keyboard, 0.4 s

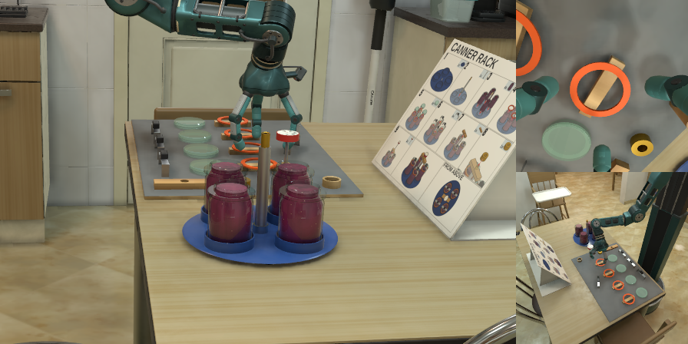R 30 437 1601, 0 100 0, 18 0 -98, 86, tips 0 -52 152, 45 26 152, -44 26 152. Base. Camera 509, 2 30 95, 100 -5 0

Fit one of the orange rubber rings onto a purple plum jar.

> a2 f36 w1
